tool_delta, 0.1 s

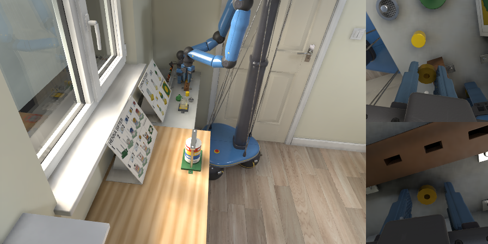R 18 1057 1941, 0 100 0, -23 0 -97, 50. L 70 955 1766, 0 100 0, -80 0 60, 27. Base. Camera 1076, 2 61 79, 100 -4 0

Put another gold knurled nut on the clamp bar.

R500500504500500500500 L500500500500500500473 B500500500
